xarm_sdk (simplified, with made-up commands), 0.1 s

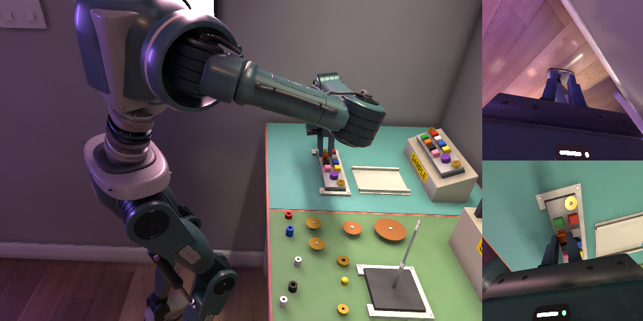R 465 -194 853, 9 -6 -99, 82 -57 11, 16. L -7 319 404, -3 -1 -100, 100 1 -3, 21. Base. Camera -238 -822 1454, 45 69 -57, 84 -54 1
right.set_servo_cartesian([464.6, -193.5, 853.4, 173.6, 0.0, 55.2])
right.set_gripper_position(126)
left.set_servo_cartesian([-7.1, 319.5, 403.6, -178.6, 0.8, 90.4])
left.set_gripper_position(159)
base.move(0.0, 0.0, 0.0)

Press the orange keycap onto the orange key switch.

right.set_servo_cartesian([464.1, -193.3, 848.8, 173.6, -0.1, 55.2])
right.set_gripper_position(88)
left.set_servo_cartesian([-7.1, 319.6, 403.6, -178.5, 0.8, 90.4])
base.move(0.1, 0.0, 0.0)
